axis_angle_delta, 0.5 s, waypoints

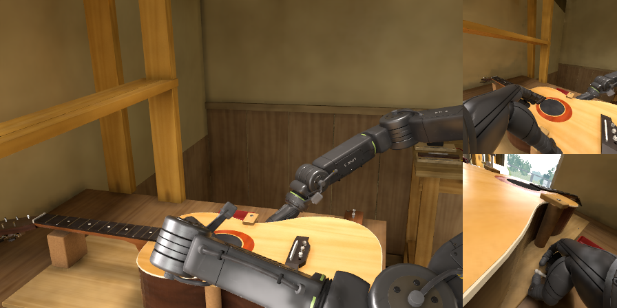R 580 -55 885, -16 32 -93, 90 44 0, 8, tips 15 25 91, 15 54 91, 5 36 62, -8 34 55, -18 33 50. L 597 270 1075, -25 -68 -68, -87 48 -16, 81, tips 13 10 103, 18 -89 104, 3 -90 105, -11 -90 102, -24 -88 86. Base. Camera 279 904 1479, 38 -87 -32, -92 -39 -4

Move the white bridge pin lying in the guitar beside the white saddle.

right position: 0.0 0.0 -0.6; rotation: -0.54 -0.70 0.47 0.1; gripper: 0.8; thumb: 0.0 0.1 -0.1; index: 0.0 0.0 0.0; middle: 0.0 0.1 0.0; ring: 0.0 0.0 0.0; little: 0.0 -0.1 0.0
left position: 0.0 0.1 0.0; rotation: 0.48 0.88 0.00 0.5
base: 0.0 0.0 0.0
